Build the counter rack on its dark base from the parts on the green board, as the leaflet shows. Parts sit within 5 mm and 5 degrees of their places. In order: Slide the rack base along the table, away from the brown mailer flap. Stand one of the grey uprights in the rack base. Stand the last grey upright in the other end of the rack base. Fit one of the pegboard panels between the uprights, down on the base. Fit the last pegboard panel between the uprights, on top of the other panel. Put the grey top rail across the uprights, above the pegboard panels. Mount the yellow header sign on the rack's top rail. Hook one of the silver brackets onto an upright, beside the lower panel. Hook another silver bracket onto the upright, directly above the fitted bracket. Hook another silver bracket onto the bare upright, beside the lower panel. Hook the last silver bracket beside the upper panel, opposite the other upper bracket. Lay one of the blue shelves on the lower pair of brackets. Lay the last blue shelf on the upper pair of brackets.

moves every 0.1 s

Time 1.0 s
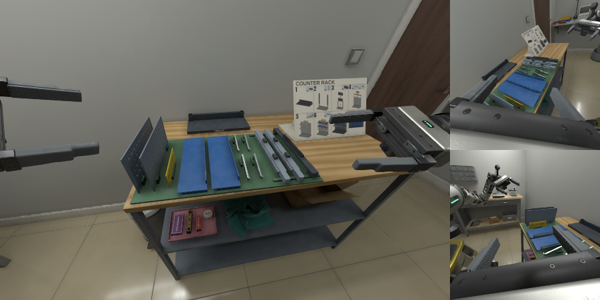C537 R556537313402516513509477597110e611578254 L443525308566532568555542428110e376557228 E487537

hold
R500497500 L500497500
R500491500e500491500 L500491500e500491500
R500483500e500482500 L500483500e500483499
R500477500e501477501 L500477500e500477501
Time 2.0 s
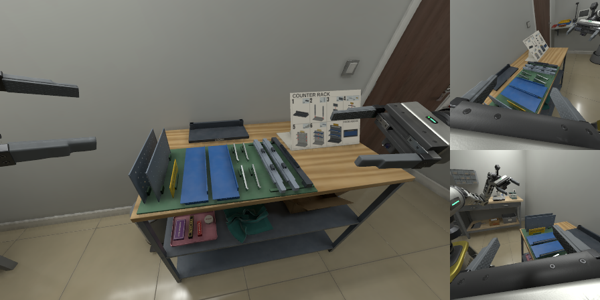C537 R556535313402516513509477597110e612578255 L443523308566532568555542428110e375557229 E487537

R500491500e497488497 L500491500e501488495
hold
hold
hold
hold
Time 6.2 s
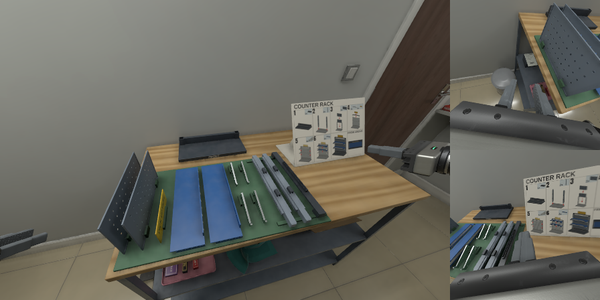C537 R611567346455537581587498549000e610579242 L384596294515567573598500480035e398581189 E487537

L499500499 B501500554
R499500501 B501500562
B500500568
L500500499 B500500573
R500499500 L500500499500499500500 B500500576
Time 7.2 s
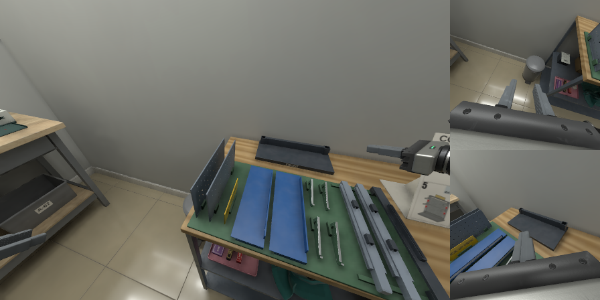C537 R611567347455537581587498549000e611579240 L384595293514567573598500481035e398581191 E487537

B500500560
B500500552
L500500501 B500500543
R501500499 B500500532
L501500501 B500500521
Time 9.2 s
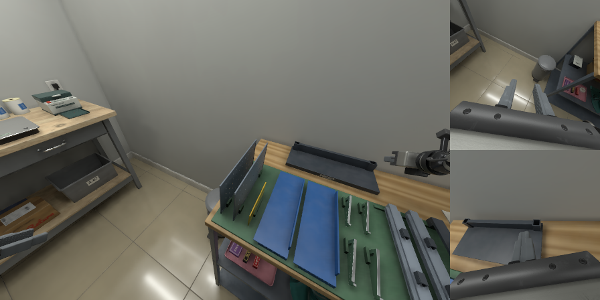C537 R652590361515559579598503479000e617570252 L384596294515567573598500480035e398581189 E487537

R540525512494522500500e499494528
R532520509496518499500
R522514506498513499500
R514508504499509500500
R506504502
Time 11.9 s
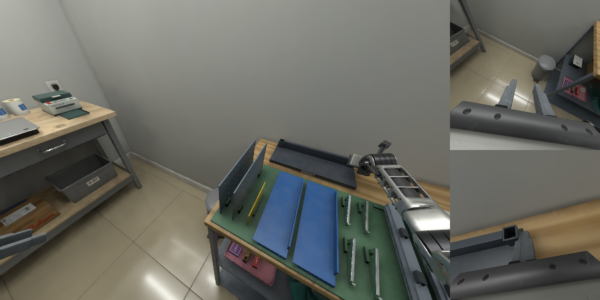C537 R650616381541564565585498448000e602577278 L383595294515567573598500480035e397581189 E487537

R452501516 L499502502
R452500515e491508501
R452500514e497502501
R455500514e502497502
R460500513e504494503
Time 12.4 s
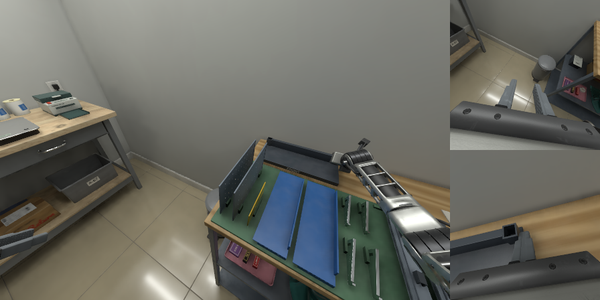C537 R633616385541564565585498448000e600578278 L384595294515567573598500480035e397581189 E487537

R468500511e503495503
R472498509e502496501
R476492503e507495496
R478483498e512493491
R482474493
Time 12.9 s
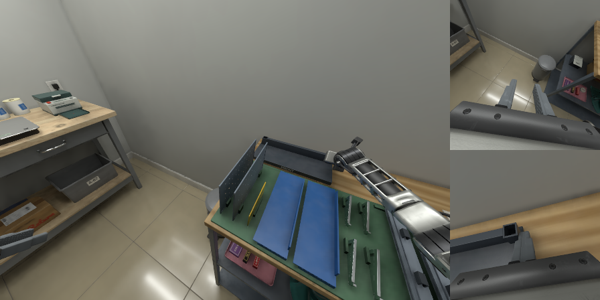C537 R627615385541565564586498448000e604575277 L384595294515567573598500480035e397581189 E487537

R486468492
R490473493 L499501500
R493481495
hold
R501499499
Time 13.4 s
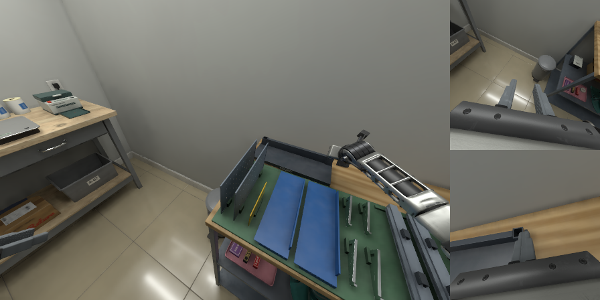C537 R624604382538564567587500450000e610571273 L384596294515567573598500480035e398581189 E487537

hold
L500500500
hold
R499500501 L500500499
hold
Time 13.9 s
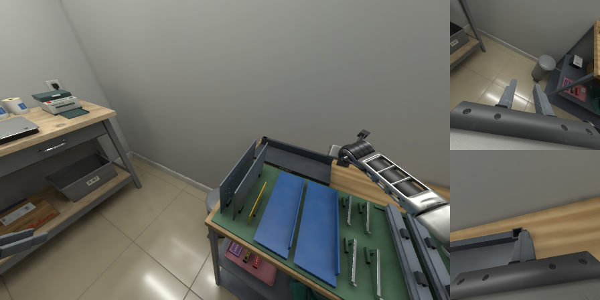C537 R624604382538564567587500451000e610571273 L384596294515567573598500480035e398581189 E487537

hold
R505509501
R510517502
R510521505
R507520507
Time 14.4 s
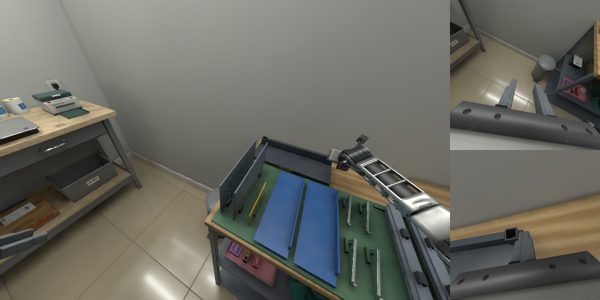C537 R627610383538564567587500450000e608573274 L384596294515567573598500480035e398581189 E487537

R503517507
R500512506
R497506505
R494502504
R493500504
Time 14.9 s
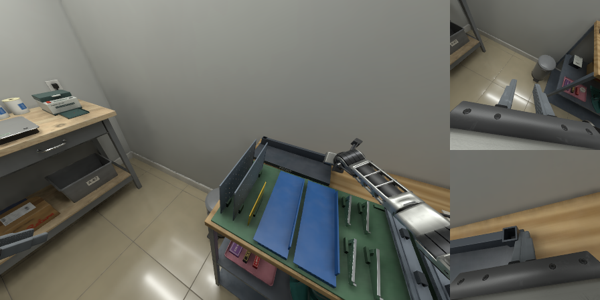C537 R627616386539564566587499450000e604575277 L384595294515567573598500480035e398581189 E487537

R491499505
R489500506500499501500
R488500507
R487500507
L498501501
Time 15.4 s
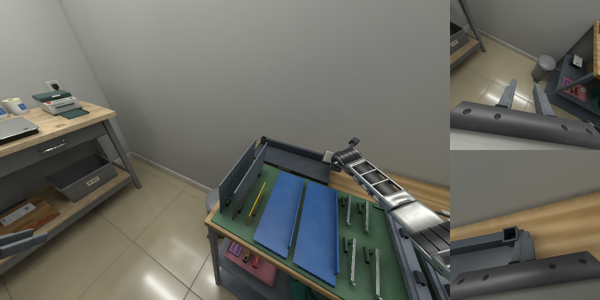C537 R626616387540564565586499449000e603575279 L384595294515567573598500480035e398581189 E487537

L499501501
R490498503
R490492499
R488483495
R488475491
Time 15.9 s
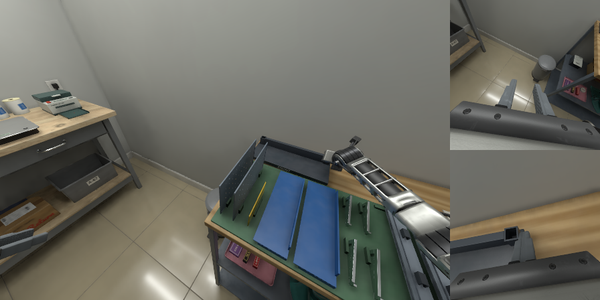C537 R624613384539565565586499449000e604575277 L384595294515567573598500480035e398581189 E487537

R489472489
R492478491
R496486494
R500495496 L501500501
R501498498
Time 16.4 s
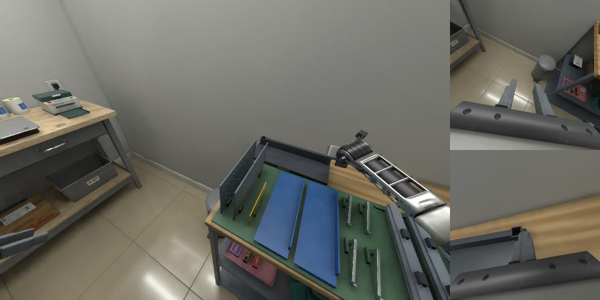C537 R622605381538564567587500450000e609572273 L384596294515567573598500480035e398581189 E487537

hold
R499500501 L499500499
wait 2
L500500500
hold
R501500498499500500540
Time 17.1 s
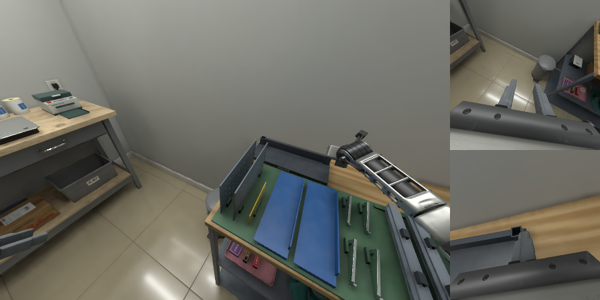C537 R622605381538564566587500450000e609572273 L384596294515567573598500480035e398581189 E487537

R504499486496501502540
R507497472492502505538
R511496457488502508500
R513496446484502510500e523475470
R513496441483501510500e518480468
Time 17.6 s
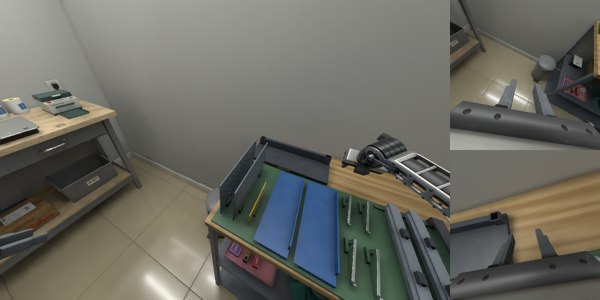C537 R627603363532578553585500448044e618564263 L384596294515567573598500480035e398581189 E487537

R513498439483501510500e510492467
R515501439484501509500e503504466
R516503438485500509500
R516505438486500509500
R515506438486499508500
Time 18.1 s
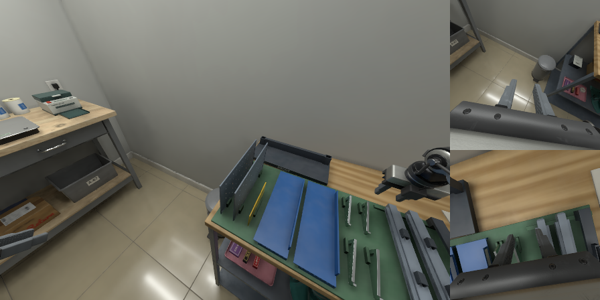C537 R636604327516595526585500448044e620565244 L384596294515567573598500480035e398581189 E487537

R515507439487499507500
R515508441488499507500
R513508448490499506500
R511508456492499505500
R508506469494499504500
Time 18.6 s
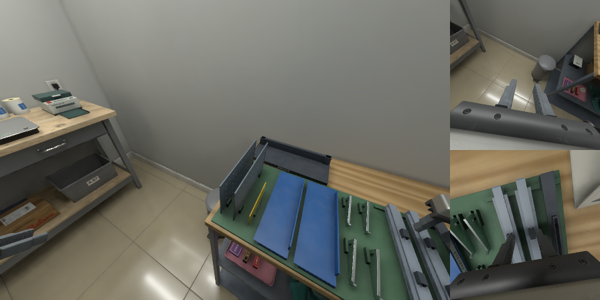C537 R643608300505600509587500450044e617567229 L384596294515567573598500480035e398581189 E487537

R505503480496500502500
R502501491
R501501497499500500500
hold
hold
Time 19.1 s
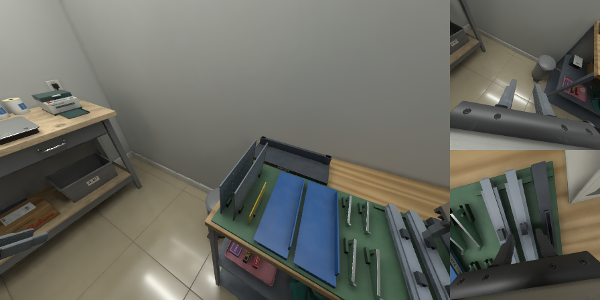C537 R644608296504600506587500450044e616567227 L384596294515567573598500480035e398581189 E487537

hold
R500510501
R500521502
R501526501
R501524501
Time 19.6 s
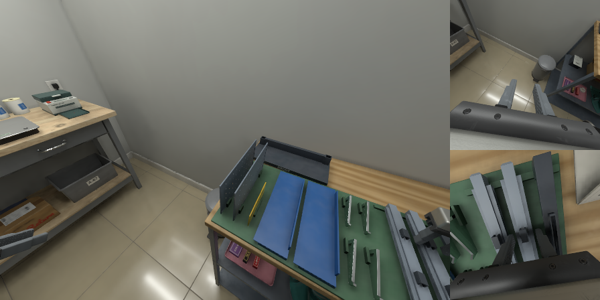C537 R644617297504600506587500450044e615569227 L384596294515567573598500480035e398581189 E487537

R501519501
R500514501
R500508500
hold
hold
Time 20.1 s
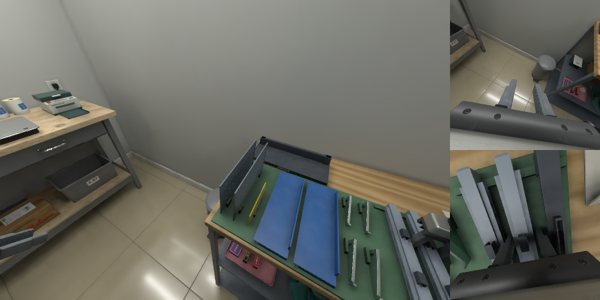C537 R644622297504600506587500450044e615570227 L384596294515567573598500480035e398581189 E487537

R500500500500500500460
R500500500500500500460
R500500500500500500465
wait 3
R500486500
R500471500
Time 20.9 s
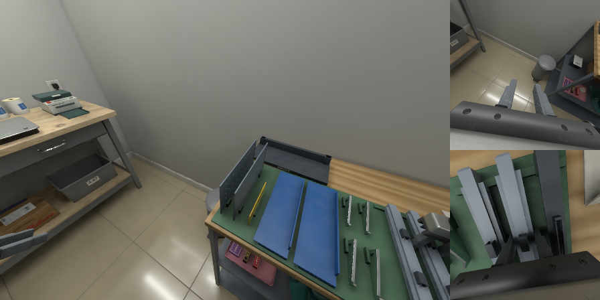C537 R644622297504600506587500450036e615570227 L384596294515567573598500480035e398581189 E487537

R500458501
R499451503500499500500
R496454511503496501500
R492460521508493502500
R488460533513490503500
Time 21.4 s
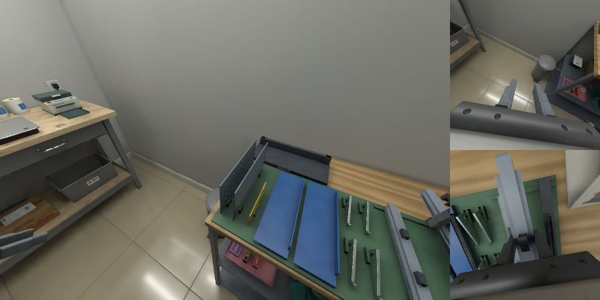C537 R643599300503599510589503454036e619564230 L384596294515567573598500480035e398581189 E487537

R485458542517487504500
R483457546518485504500
R483456546518485504500
R482455545518486504500
R482455545519486504500
